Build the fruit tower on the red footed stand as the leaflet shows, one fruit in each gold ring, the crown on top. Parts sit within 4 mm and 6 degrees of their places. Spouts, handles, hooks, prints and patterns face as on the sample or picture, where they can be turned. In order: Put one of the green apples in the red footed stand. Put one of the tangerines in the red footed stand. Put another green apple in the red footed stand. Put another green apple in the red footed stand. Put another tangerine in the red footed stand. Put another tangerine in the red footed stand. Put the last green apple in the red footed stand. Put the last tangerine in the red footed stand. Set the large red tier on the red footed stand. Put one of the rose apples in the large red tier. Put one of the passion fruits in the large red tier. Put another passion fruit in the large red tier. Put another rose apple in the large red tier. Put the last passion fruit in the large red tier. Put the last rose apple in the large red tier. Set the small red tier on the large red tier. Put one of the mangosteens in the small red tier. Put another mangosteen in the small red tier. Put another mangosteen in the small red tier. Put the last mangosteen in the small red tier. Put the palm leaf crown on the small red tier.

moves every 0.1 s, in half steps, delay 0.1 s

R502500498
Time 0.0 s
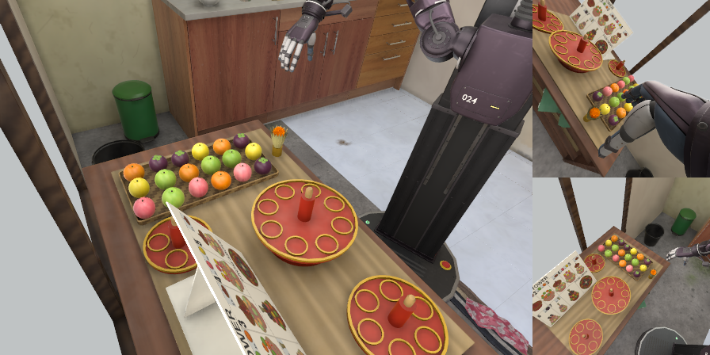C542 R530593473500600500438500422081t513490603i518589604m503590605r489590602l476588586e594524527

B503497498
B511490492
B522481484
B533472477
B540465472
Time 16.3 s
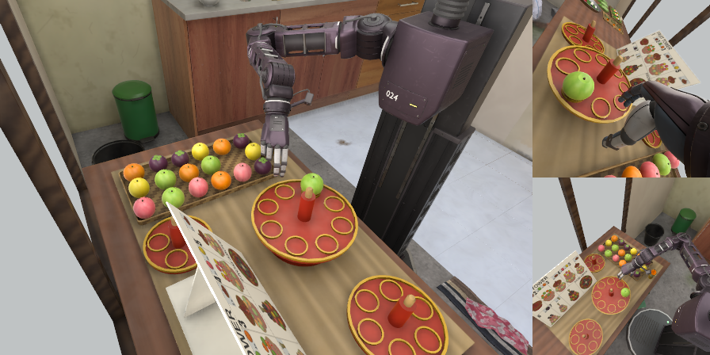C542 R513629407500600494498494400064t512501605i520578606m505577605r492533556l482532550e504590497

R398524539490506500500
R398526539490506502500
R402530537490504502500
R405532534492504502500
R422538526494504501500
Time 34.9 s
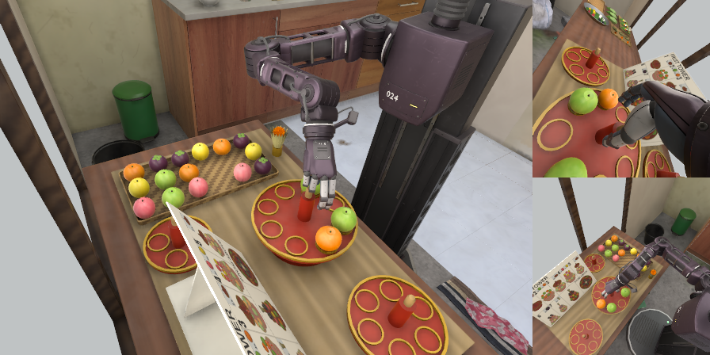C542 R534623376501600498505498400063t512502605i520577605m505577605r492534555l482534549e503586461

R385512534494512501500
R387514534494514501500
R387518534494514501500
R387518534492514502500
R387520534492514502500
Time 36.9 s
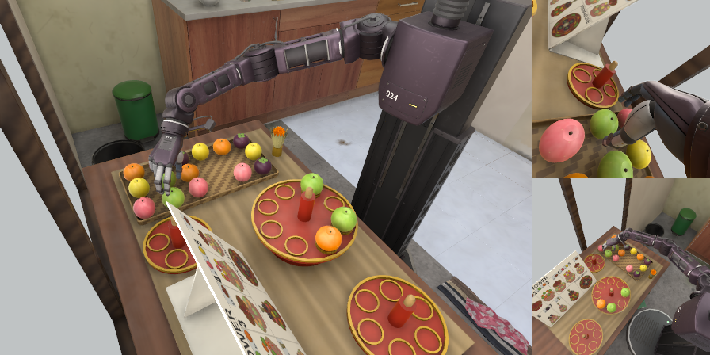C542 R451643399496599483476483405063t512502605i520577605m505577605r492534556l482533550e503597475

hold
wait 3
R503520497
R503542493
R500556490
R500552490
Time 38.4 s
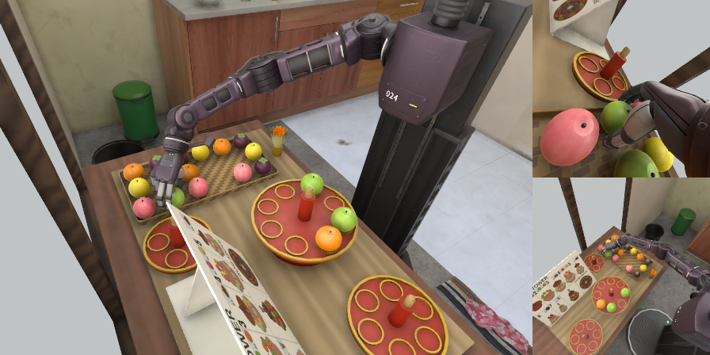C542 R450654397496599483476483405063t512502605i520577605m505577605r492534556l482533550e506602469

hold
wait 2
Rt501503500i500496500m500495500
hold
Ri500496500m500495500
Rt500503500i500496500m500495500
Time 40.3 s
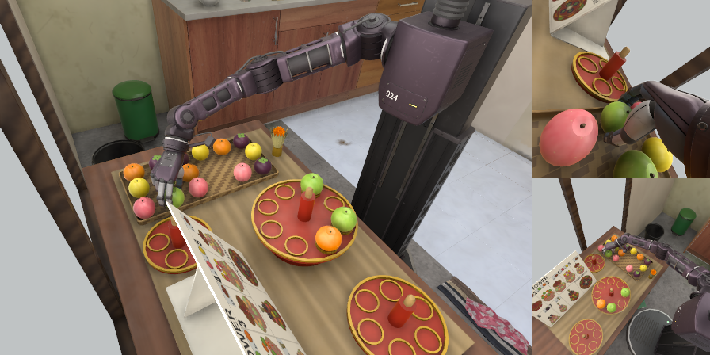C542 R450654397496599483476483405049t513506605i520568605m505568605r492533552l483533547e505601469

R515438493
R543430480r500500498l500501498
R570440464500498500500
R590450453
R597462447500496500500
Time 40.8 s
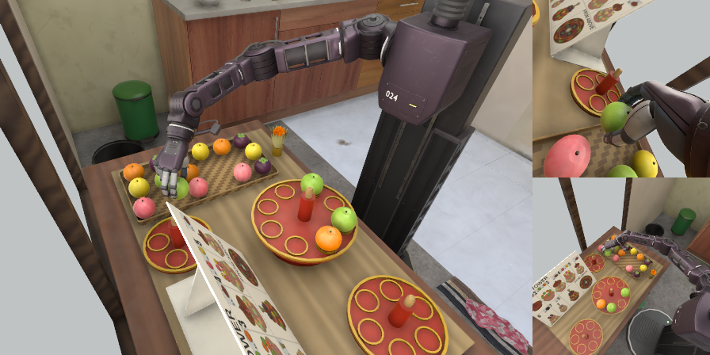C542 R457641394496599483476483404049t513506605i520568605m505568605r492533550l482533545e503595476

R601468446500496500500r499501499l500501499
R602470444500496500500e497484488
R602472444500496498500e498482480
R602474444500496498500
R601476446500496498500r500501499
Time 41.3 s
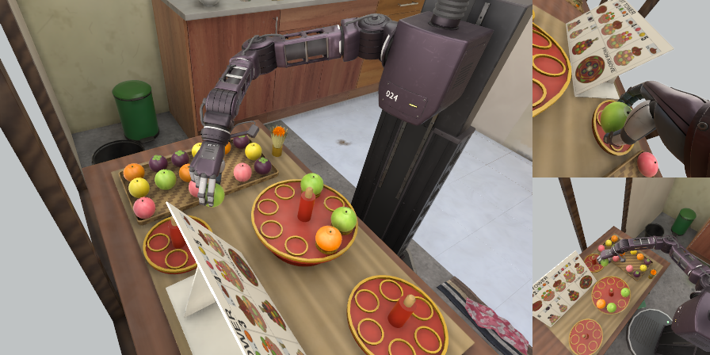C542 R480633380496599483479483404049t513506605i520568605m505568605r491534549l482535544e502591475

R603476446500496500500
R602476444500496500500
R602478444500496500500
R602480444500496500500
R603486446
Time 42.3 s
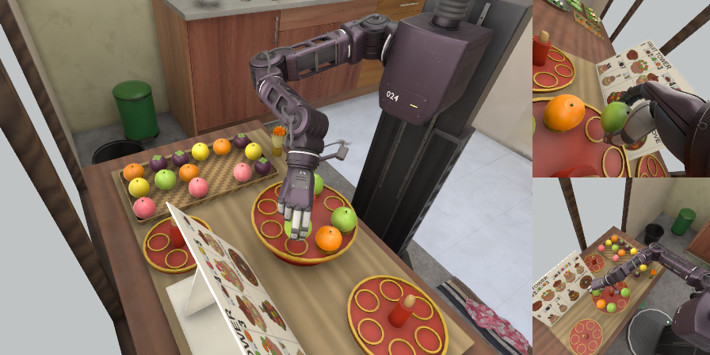C542 R525631356497599484484483403049t513506605i520568605m505568605r491535548l482535544e508593450

hold
hold
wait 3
R502500502
hold
hold
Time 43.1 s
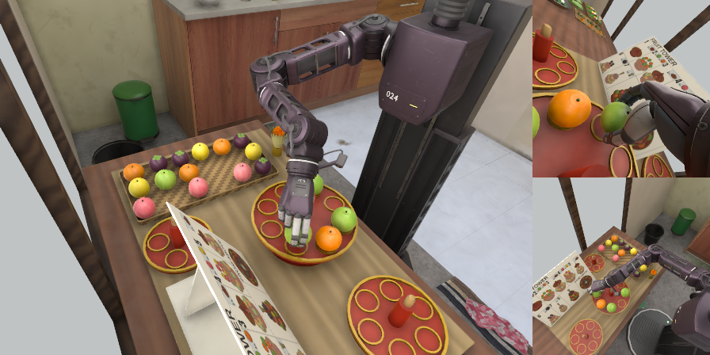C542 R525633356497599483484483403049t513506605i520568605m505568605r491535548l482535544e508594450

hold
R504508499
R503518497
R503524497
R502522500
R502514500498500500500
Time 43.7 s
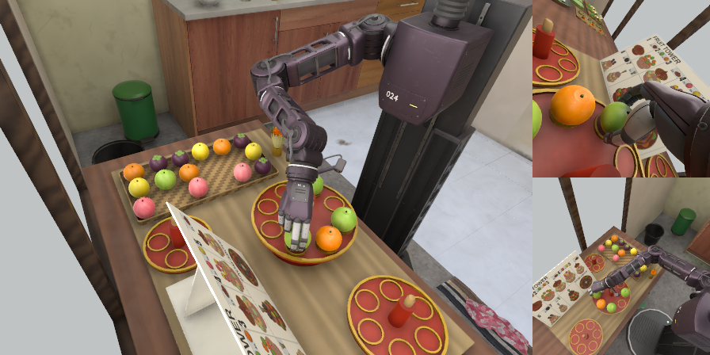C542 R525636356497599483484483403049t513506605i520568605m505568605r491535548l482535544e509596450

R502504500
hold
hold
Rt500506500i500498501m500497500
Rt500502500i500499500m500499500
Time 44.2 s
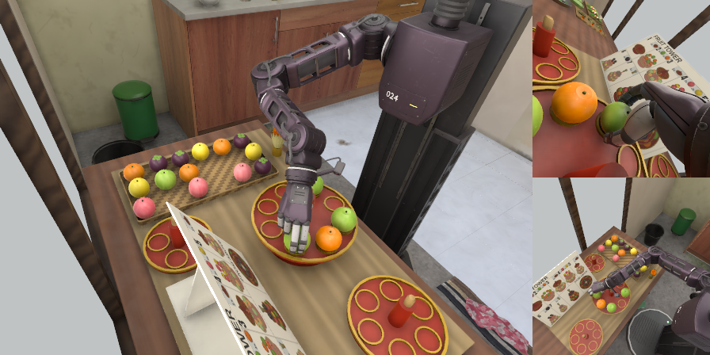C542 R525638356497598483485482403049t513506605i520568605m505568605r491535548l482535544e509597450

Rt500499500i500501500m500501500
Rt500496500i500503499m500503500
Rt500495500i500505500m500505500
Rt500494500i500508500m500509500r500499502l500500502
Rt500498500m500507500r500499505l500499503
Rt500501500m500504500
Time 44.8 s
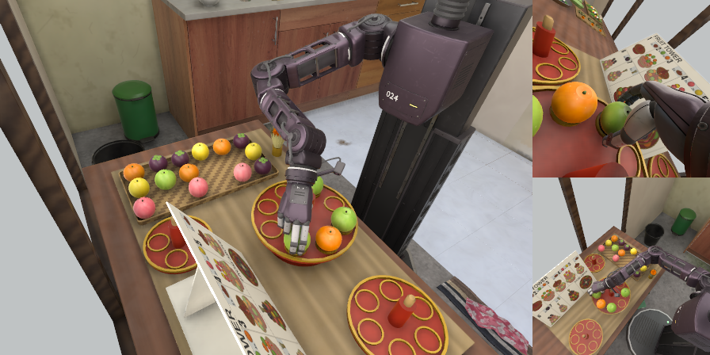C542 R525638356497598483484482403060t512501605i520573605m505573606r491535548l482535544e509597450

R502494502l501498503
R503470505r500499502l501499503
R501446512r500500502l501499503
R479440533502502500500
R454454558r500500501l500500501
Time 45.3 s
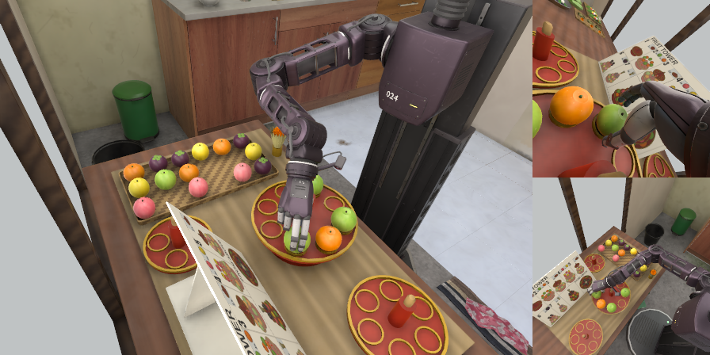C542 R524631357497598483484482403063t513501605i520577605m505577606r492534554l482533549e507593453

R430476573504502499500r500500501
R420494582506502499500e475478588
R414504583508504498500e481480586
R414508581508504498500e487484579
R414512581508504498500e493490577
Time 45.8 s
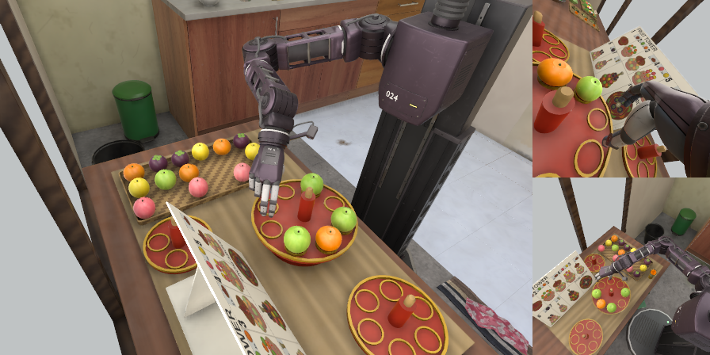C542 R508627374498599486482486403063t513501605i520577605m505577606r492534555l482533550e502589469

R414514581508504498500e496488575
R414514581508504498500
R412514581508504500500
R414514581508504500500
R414518581508504498500
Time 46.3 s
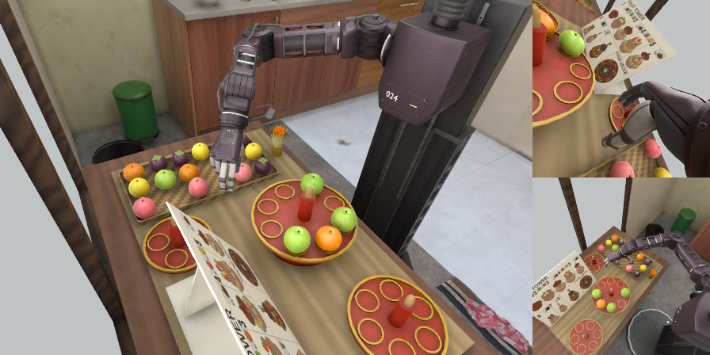C542 R486631394499600492479492403063t513501605i520577605m505577606r492534555l482533550e501587486

R415518579508504498500
R413520579508504498500
R415524579
R421528575506502501500
R441538556
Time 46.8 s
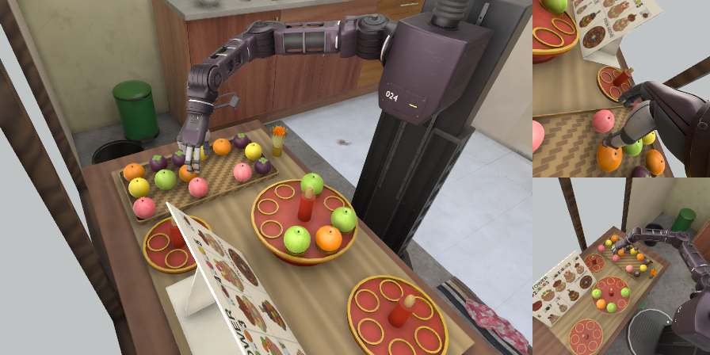C542 R465636414501600498476498403063t513501605i520577605m505577606r492534555l482533550e503588494

R466542532
R487532513
hold
hold
hold
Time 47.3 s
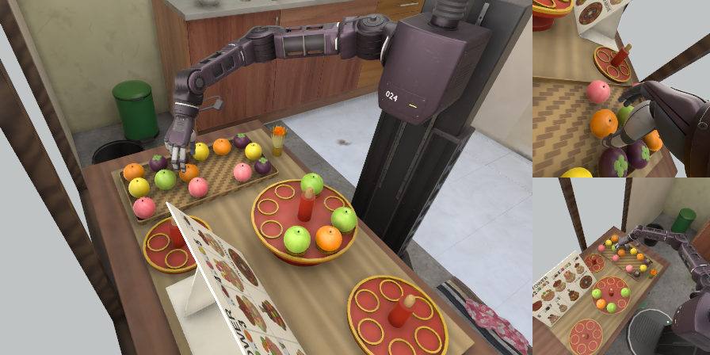C542 R456644423500600500475500403063t513501605i520577605m505577606r492534555l482533550e503591494

hold
R504520499e499502496
R504544499
R504558499
R502554500
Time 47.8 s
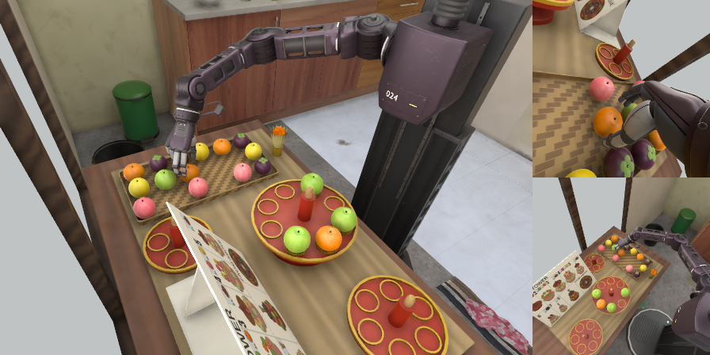C542 R456649423500600500475500403063t513501605i520577605m505577606r492534555l482533550e503592494

R502534500
hold
hold
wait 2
Rt500503500i500494501m500495500
hold
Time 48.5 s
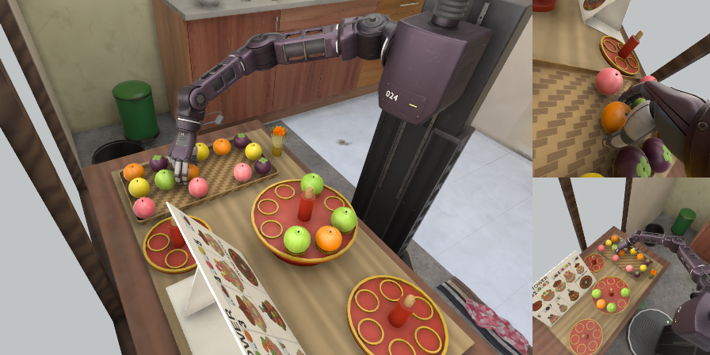C542 R456655422500600500475500403063t513501605i520577605m505577606r492534555l482533550e504595492

Rt500503500i500495500m500495500
Rt500503500i500497500m500495500
Rt500503500i500497500m500495500
Rt500503500i500495500m500495500
Rt500503500m500495500
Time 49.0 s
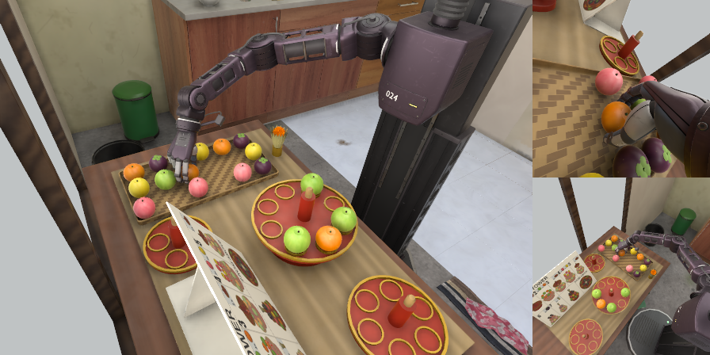C542 R456655422500600500475500403052t513505605i520570606m505570606r492534555l482533550e504595492

Rt500499500i500495500m500500499
Rt500503500i500499500m500499500
Rt500508500i499498500m500497499r500500498l500501498
Rt500509500l501500498
Ri499497499m500496499r500500497l501500498
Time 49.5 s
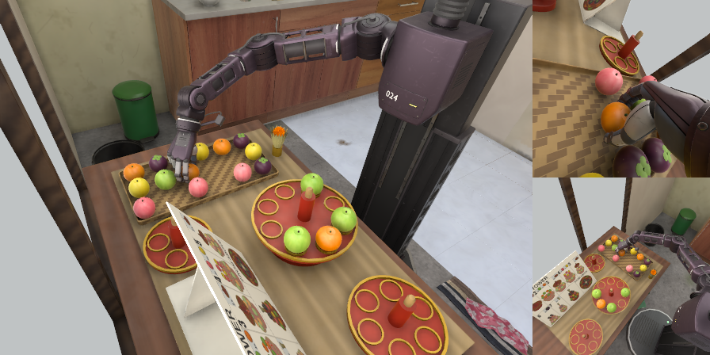C542 R456655422500600500475500403048t513507605i520567606m505568605r492534554l482533548e504595492

R502494500i500496499m500495499l501500498
R502474500r500500498
R506448499t501508500r500500498l500500498
R526432490
R553430480500502500500r500500498l500500498
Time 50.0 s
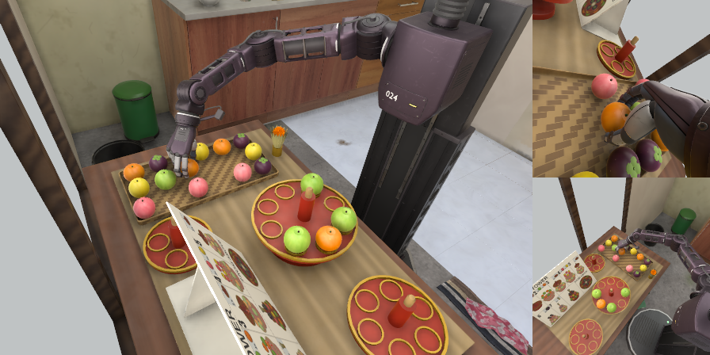C542 R456649422500600500475500403047t513507605i520567605m505567605r492534551l482533546e504593493

R577442470
R592452465500504500500
R598462461e498476511
R601466459500504498500r500501499l500501499
R603468458500504498500
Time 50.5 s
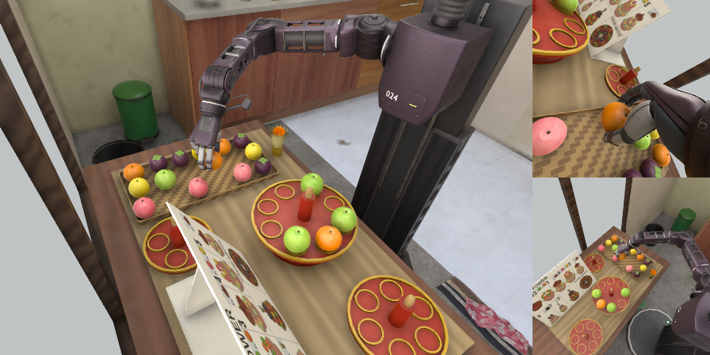C542 R476636414499600500473500404047t513507605i520567605m505567605r492533550l482533544e504587499

R603472458500504498500
R603472458500504500500
R601474457500504500500t500508499r500501499l500501500
R603476456500504498500
R603480458500504498500
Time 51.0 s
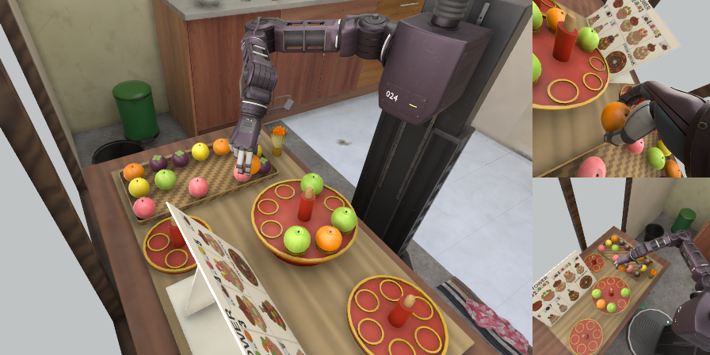C542 R503629403500600500469500405047t513507605i520567605m505567605r492535548l482535544e502585492

R603488458
R594500462500504500500e496504435
R564524475e500514455
R528540489
R508534498
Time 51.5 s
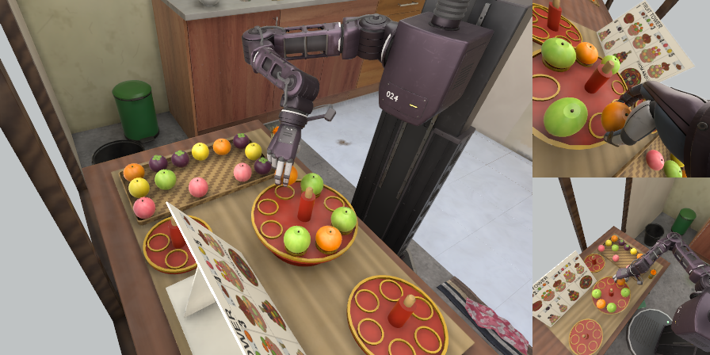C542 R520631396500600500467500406047t513507604i520567605m505567605r492535548l482535544e501587481

R502516500
R502502500
hold
hold
R502508500
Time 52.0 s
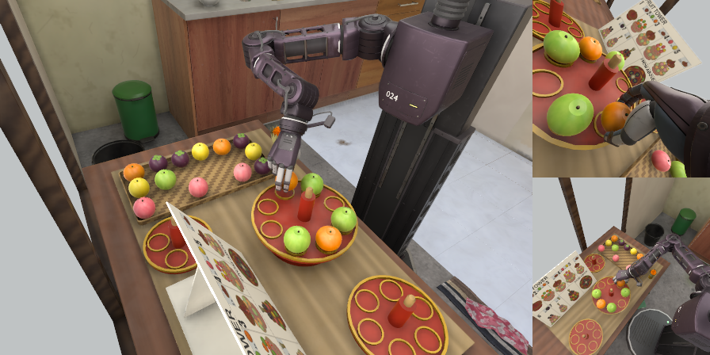C542 R521634396500600500467500406047t513507604i520567605m505567605r492535548l482535544e502590481

R500518500
R502524500
R502520500
R502514502
hold
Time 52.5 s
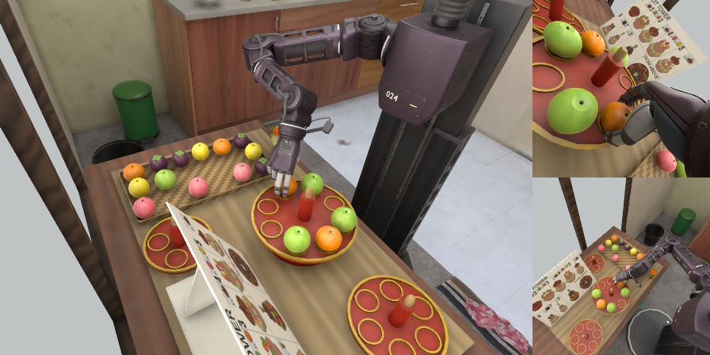C542 R520638396500600500467500406047t513507604i520567605m505567605r492535548l482535544e502592481

hold
hold
Rt499505500i500498500m500497500
Rt500502500i500499500m500499500
Rt500499500i500501500m500501500
Rt500497500i500503500m500503500
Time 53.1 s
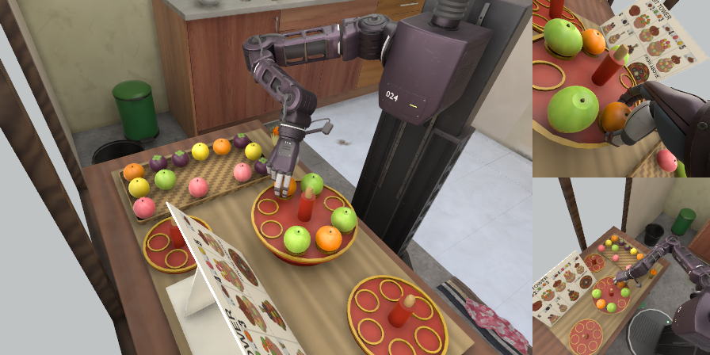C542 R520639396500600500467500406047t512507604i520567605m505567605r492535548l482535544e502592481

Rt500495500i500505500m500505500
Rt500493500i500509500m500509500r500499502l500500501
Rt500497500m500507500r500499505l501498503
Rl500499503
R502494500r500499503
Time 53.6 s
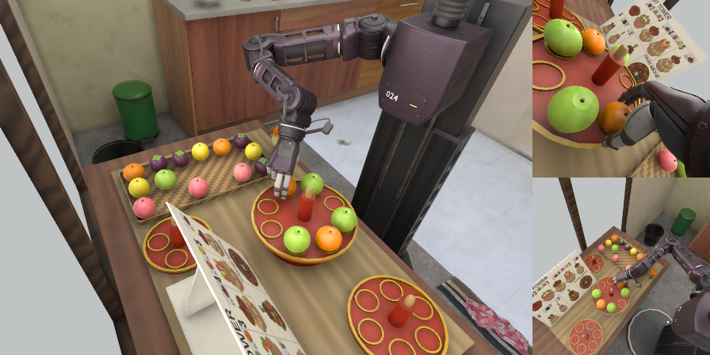C542 R520639396500600500467500406062t512500604i520575605m505575605r492534550l482534545e502592481

R502474500t500501500r500499502l500499502
R500452502r500500502l501499503
R486442520r500500502
R468448542
R449470567l500500501
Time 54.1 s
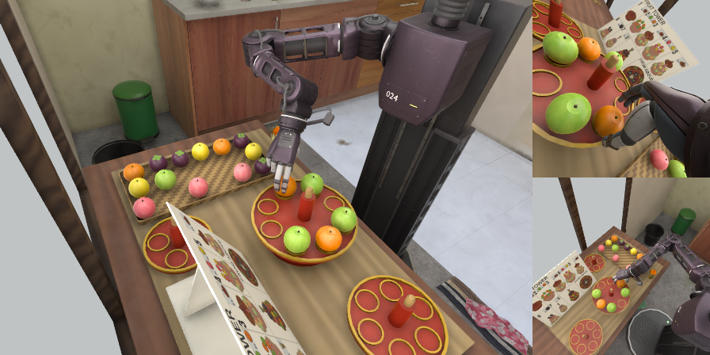C542 R519631397500600500467500406062t512502604i520577605m505577605r492534554l482533549e501589482

R440492581
R436508588
R434512589
R434512587
R435514584
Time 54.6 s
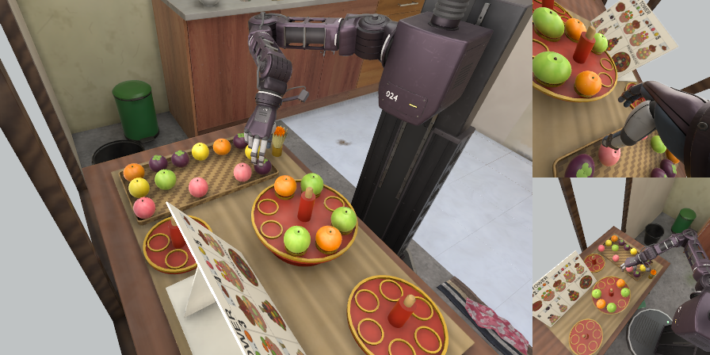C542 R505629416500600500467500406062t512502604i520577605m505577605r492533555l482533550e505584506

R435516584
R434520587
R434520587
R435522584
R437526582
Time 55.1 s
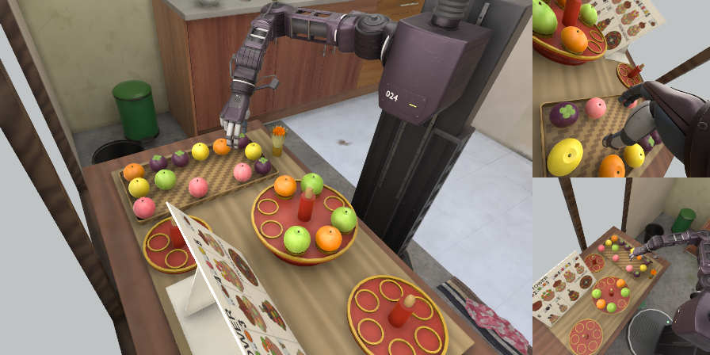C542 R488633438500600500467500406062t512502604i520577605m505577605r492533555l482533550e514581523

R442532577
R459538554
R476542530
R492530512
hold
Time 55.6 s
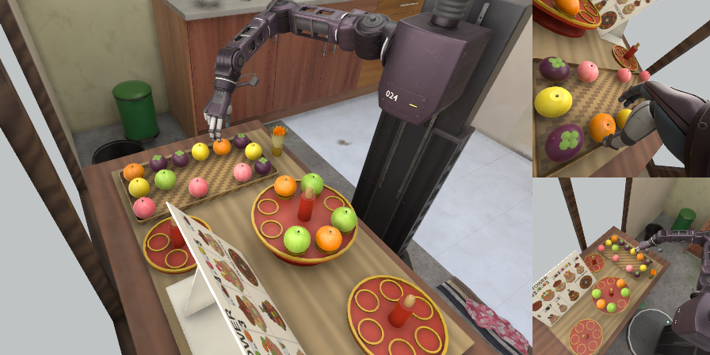C542 R476642454500600500467500406062t512502604i520577605m505577605r492533555l482533550e518580529

R502502500
hold
hold
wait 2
R503498495
hold
